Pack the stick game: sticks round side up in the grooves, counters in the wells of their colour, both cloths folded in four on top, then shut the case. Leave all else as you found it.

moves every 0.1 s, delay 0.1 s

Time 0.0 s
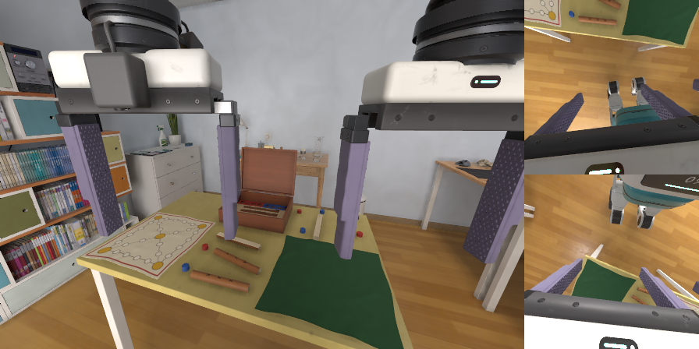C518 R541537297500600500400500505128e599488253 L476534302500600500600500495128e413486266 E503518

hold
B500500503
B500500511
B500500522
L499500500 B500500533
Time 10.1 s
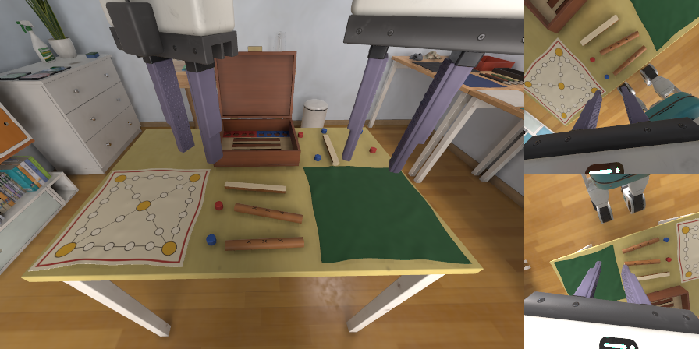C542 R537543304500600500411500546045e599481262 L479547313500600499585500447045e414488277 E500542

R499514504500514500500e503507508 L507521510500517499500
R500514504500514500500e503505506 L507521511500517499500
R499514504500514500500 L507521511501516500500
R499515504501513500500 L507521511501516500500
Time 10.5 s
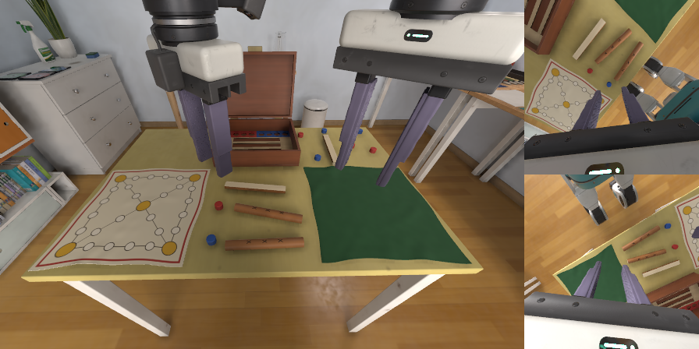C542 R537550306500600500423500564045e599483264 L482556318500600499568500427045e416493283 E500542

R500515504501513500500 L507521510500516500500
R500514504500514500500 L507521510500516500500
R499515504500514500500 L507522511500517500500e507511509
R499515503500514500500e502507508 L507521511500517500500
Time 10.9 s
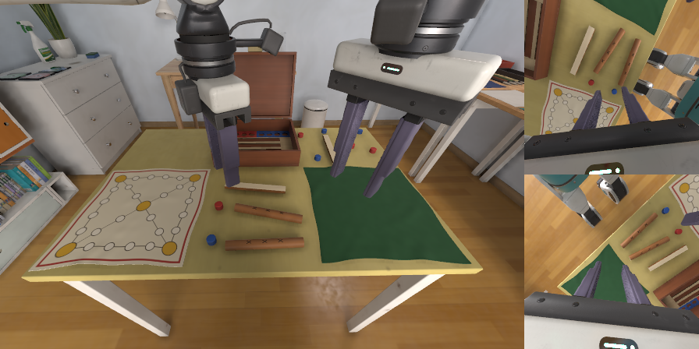C542 R536557308500600500440500580045e598484266 L486567323500600500545500411045e420500290 E500542

R500514503500514500500 L507521511501516500500
R500514504500514501500 L507521510501516500500
R499515504500514500500 L507521510500516499500
R499515504500513500500 L507521511500516500500
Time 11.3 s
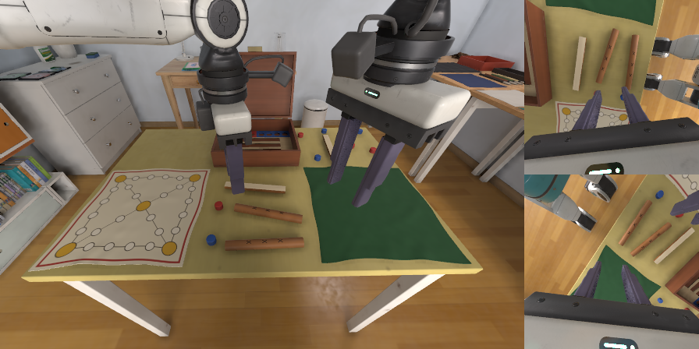C542 R536563309500600500456500590045e599486268 L489575327500600500524500403045e422504293 E500542

R499515504500513500500 L507521511500517500500
R499514504500514500500 L507521510501516500500
R500513504500513500500e502507507 L507520509501515500500
R500512503501512500500e503508507 L506518509500514500500
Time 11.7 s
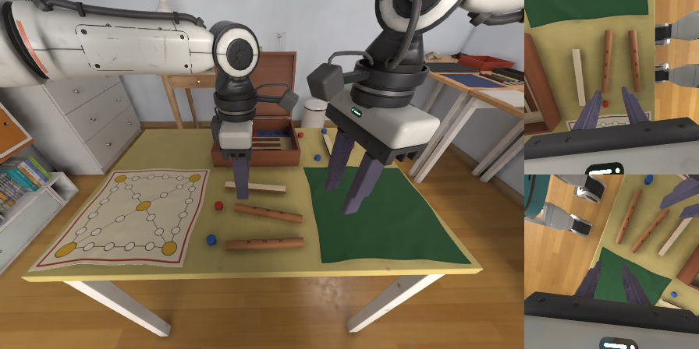C542 R536569311500600500476501597045e597486270 L492584331500600500499500400045e425511297 E500542

R500511503501510500500e500504504 L505515508500512500500
R499508502500508500500e498500502 L504512506500509500500
R499505501500505500500 L502508504500507499500
R500504501500503500500 L502505503501504499500
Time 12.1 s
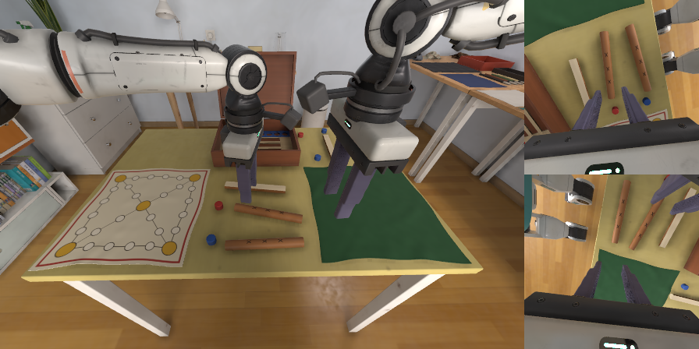C542 R536574312500600500492500600045e597488272 L494591335499600500481500402045e429516299 E500542

L501502501501502500500
hold
L500500500
hold
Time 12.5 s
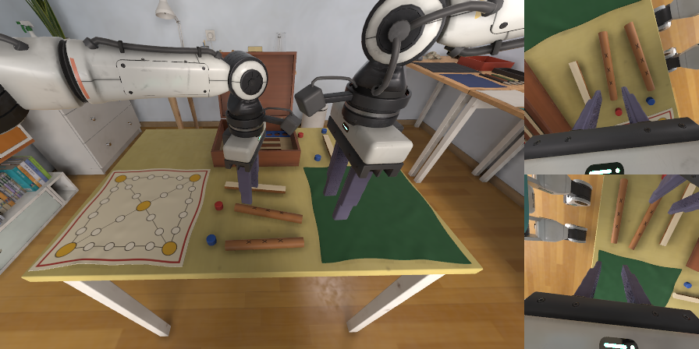C542 R536575312500600500494500600045e596488273 L495593336500600500476500403045e429517300 E500542

L500501500500500500497
L500504500
L500509500500499500500
L500517500e501506502
L500523500e501507502
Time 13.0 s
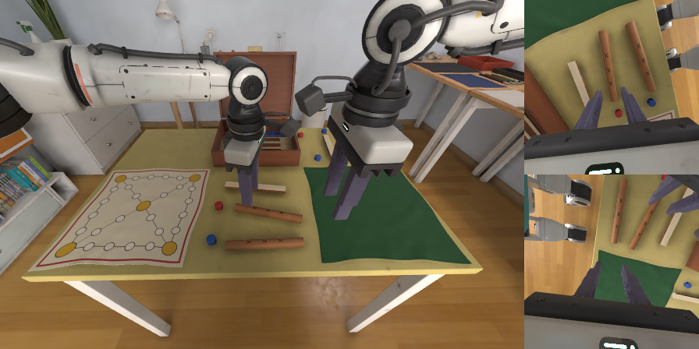C542 R536575312500600500494500600045e597488273 L495595336500600500477500403042e429518300 E500542

L501525500500499500500e501511503
L501524499e501511503
L500519499e501508502
L500512500e500505501
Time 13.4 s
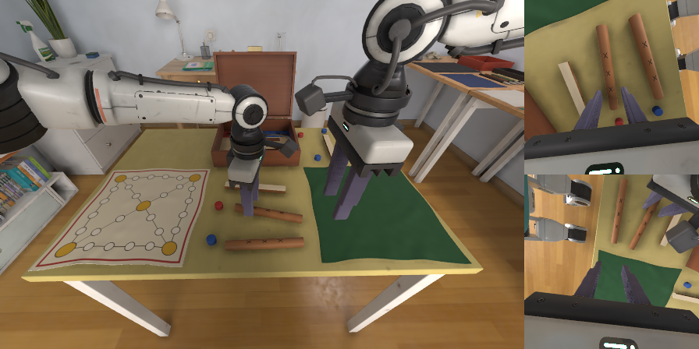C542 R536575312500600500494500600045e597488273 L495606335500600500478500402042e430522301 E500542

L500506500
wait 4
L500500500
L500501500
L500502500
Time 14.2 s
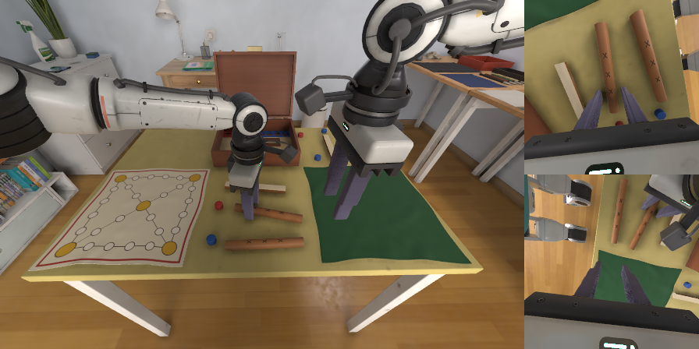C542 R536575312500600500494500600045e597488273 L495608335500600500478500402042e430523302 E500542

L500502500
L500502500499500499500
L500502500
L500502500500499500500
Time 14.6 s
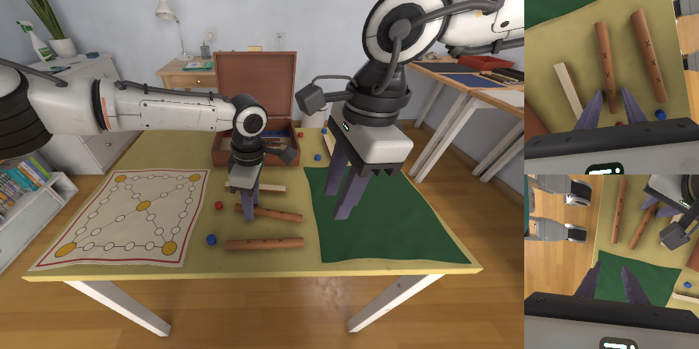C542 R536575312500600500494500600045e596488273 L495609335501600499478500402042e430524302 E500542

L500502500
L500502500
L500502500
L500502500
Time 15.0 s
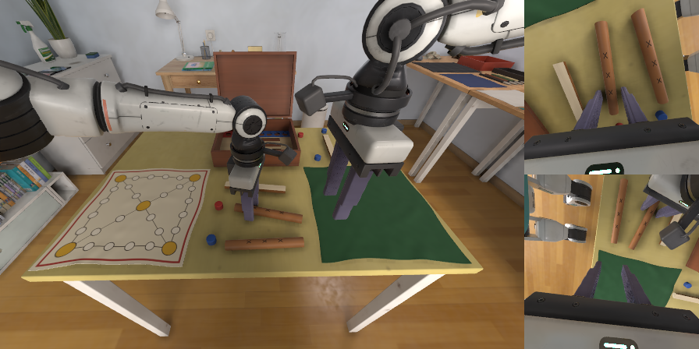C542 R536575312500600500494500600045e596488273 L495610335500600500479500402042e430524302 E500542

L500503500
L500504500
L500500500
hold
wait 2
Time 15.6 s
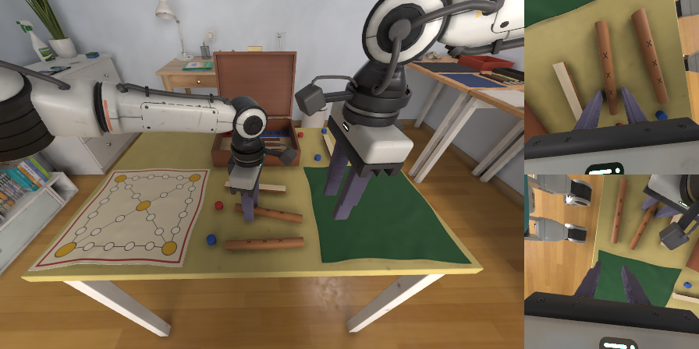C542 R536575312500600500494500600045e597488273 L495610335500600500479500402042e430524302 E500542

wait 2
L500500500500500500460
L500500500500500500460
L500500500500500500460
L500500500500500500461
hold
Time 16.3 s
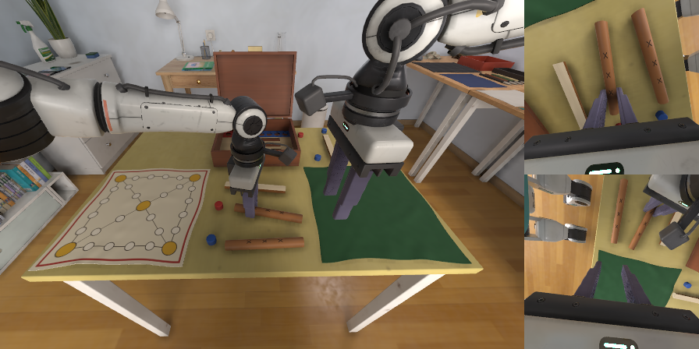C542 R536575312500600500494500600045e597488273 L495610335500600500479500402022e430524302 E500542

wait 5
R498502500500500500497 L500498500
R496504500 L500494500
R492507500 L500489500
R489509499 L500484500
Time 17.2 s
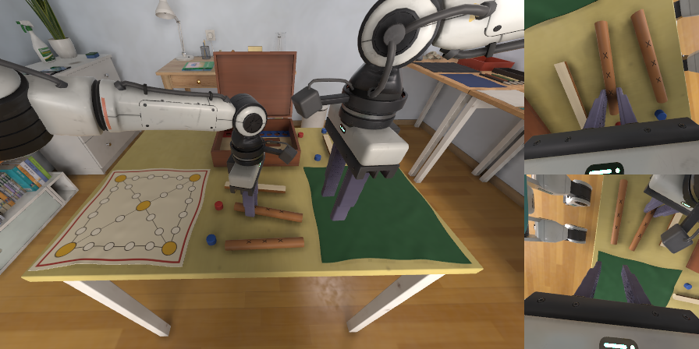C542 R534577312500600500494500600045e595488274 L495607335500600500479500402022e430523302 E500542

R485513499 L500479500
R482516499 L499474501
R480518500 L497472504499499500500
R478518500500501501500 L495472508499497500500e499487496
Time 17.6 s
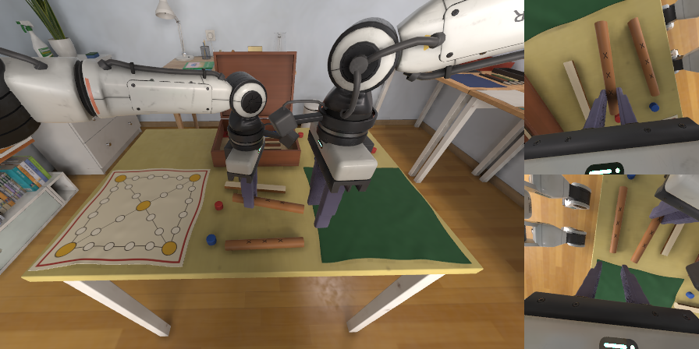C542 R528582312501600500494500600042e590489278 L494598336500600500479500402022e429520301 E500542

R478520499 L491476513500496500500e499488496
R480521499 L488479518501494500500
R484523500 L486483521500493500500
R488525500e483506510 L485484523500493500500
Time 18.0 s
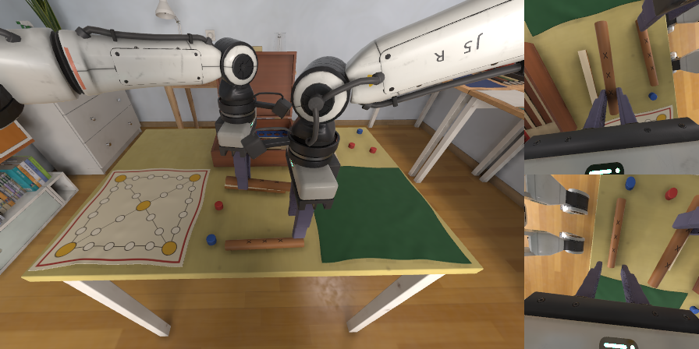C542 R518591312500600500495500600042e581491284 L490588342501600500487500401022e428516299 E500542

R493526499 L486486522500493500500
R498525500 L487487520501493501500
R500521500 L489490516501495501500
R500516500 L491492513500496500500
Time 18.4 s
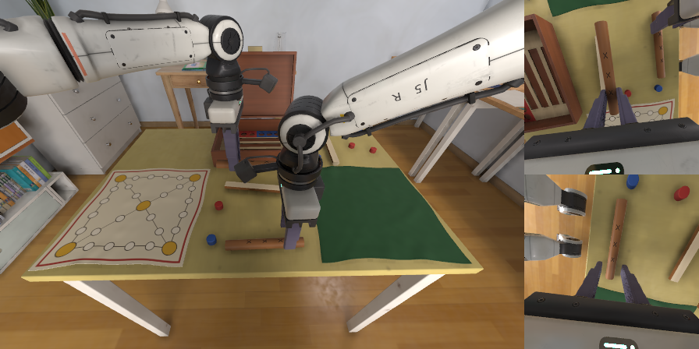C542 R516602311500600500495500600042e576494288 L484582351500600500497500400022e430515299 E500542

R500511500 L494495509500497500500
R500507500 L496497506
R500503500 L498498503501499500500
hold
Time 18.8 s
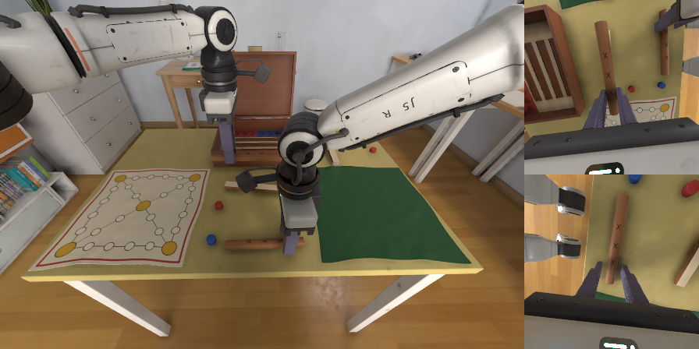C542 R516607311500600500495500600042e574497290 L482580355500600500500500400022e431515300 E500542

hold
hold
R500503500
R500506500
R501507500
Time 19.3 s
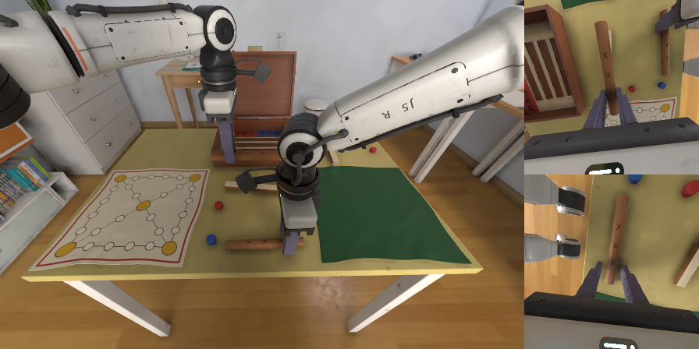C542 R516607311500600500495500600042e574497290 L482580355500600500501500400022e431515300 E500542

R500506501
hold
R500501500
hold
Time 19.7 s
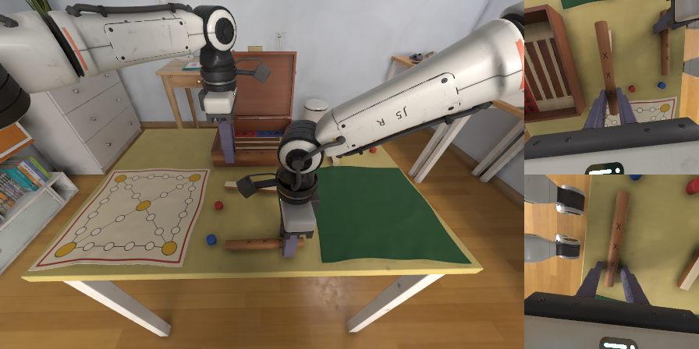C542 R516610312500600500495500600042e574498291 L482580355500600500501500400022e431515300 E500542

hold
R500500500500500500460
R500500500500500500460
R500500500500500500460
hold
R500500500500500500463
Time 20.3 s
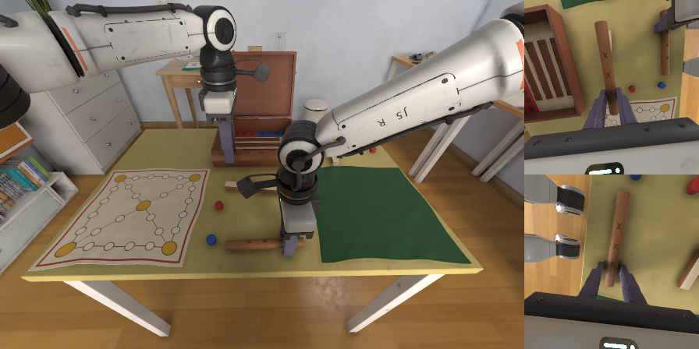C542 R516610312500600500495500600026e574498291 L482580355500600500501500400022e430515300 E500542

hold
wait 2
R500496500
R500492500
R500486500
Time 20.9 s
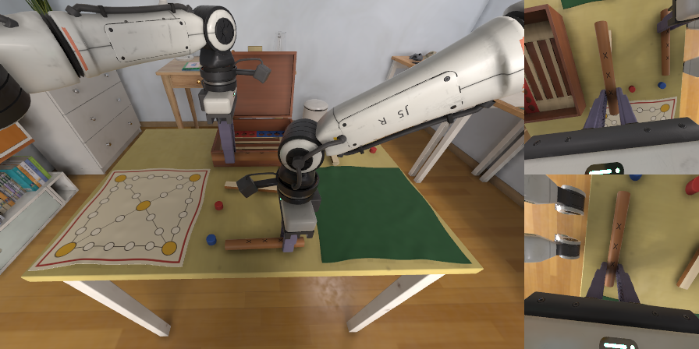C542 R516609312500600500495500600022e574498291 L482580355500600500501500400022e430515300 E500542

R500481500
R502474500
R504468501e509486487
R512468503500501500500
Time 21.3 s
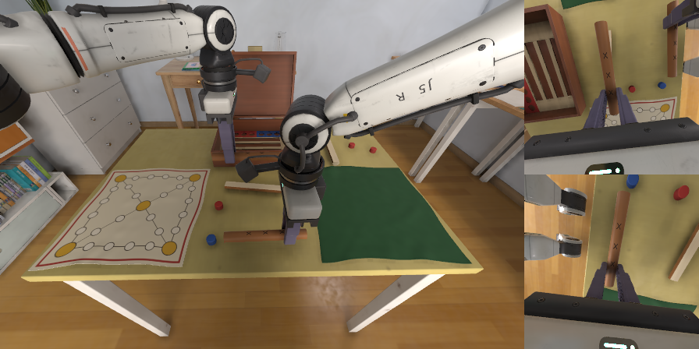C542 R517597312500600500495500600022e578493286 L482580355500600500501500400022e430515300 E500542

R521471505
R529476507500502500500
R533481509500502499500 L500500500
R532484509
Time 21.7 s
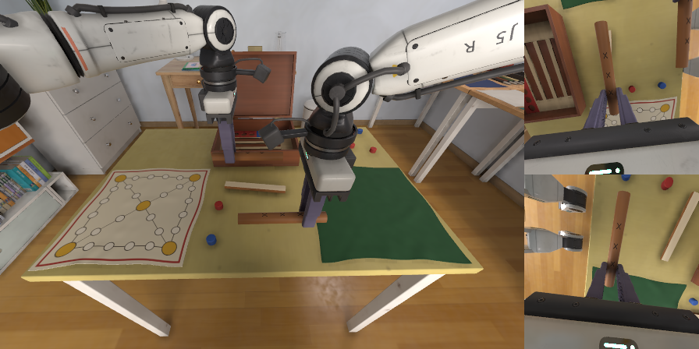C542 R529586315500600500497500600022e589490280 L482580355501600500501500400022e430515300 E500542

R530486508500501499500e528508492
R526488507
R520491505500501500500
R514494504
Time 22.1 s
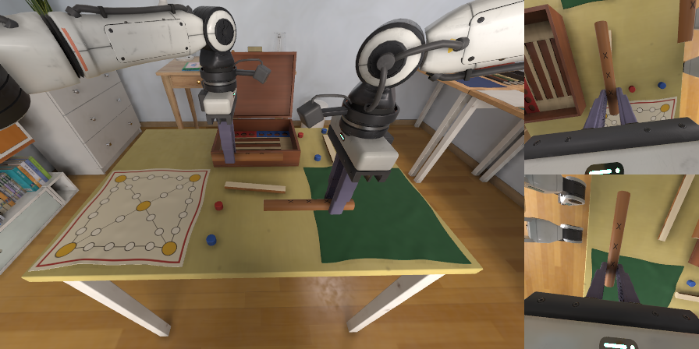C542 R539581317500600500498500600022e598493277 L482580355500600500501500400022e430515300 E500542

R509496502
hold
hold
R500500500
hold
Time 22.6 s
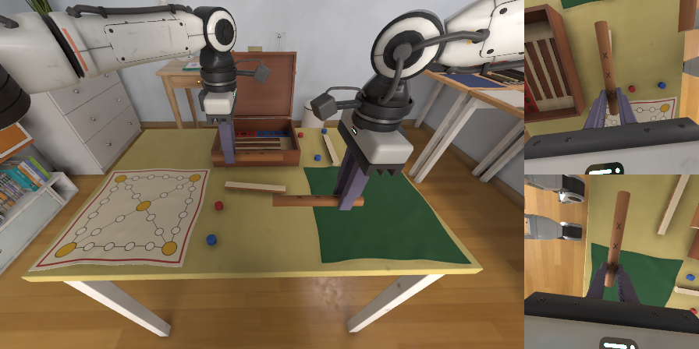C542 R542580318500600500499500600022e601494275 L482580355500600500501500400022e430515300 E500542

B501500500
B509500500
B523500500
L500501502499500500500 B538500500
L500502502 B549500500
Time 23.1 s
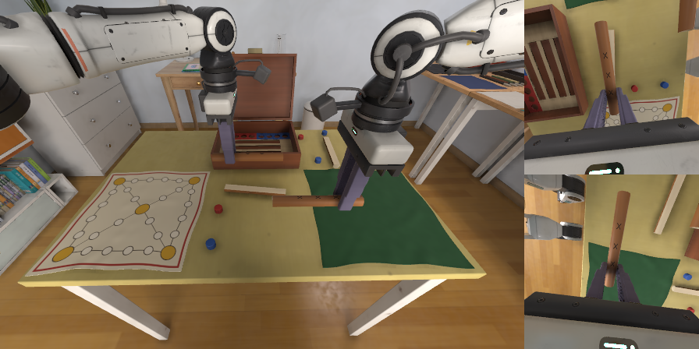C542 R542580318500600501499499600022e601494276 L482580355500600501501501400022e430515300 E500542

B554500501
B554500501
B548500500
B537500500
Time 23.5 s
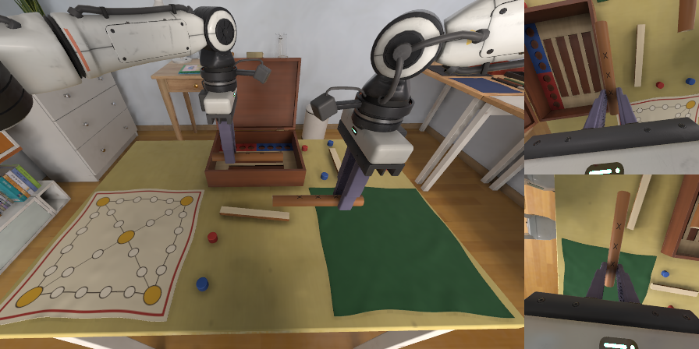C542 R542580318500600500499500600022e601494275 L482580355500600500501500400022e431515300 E500542

B523500500
hold
hold
hold
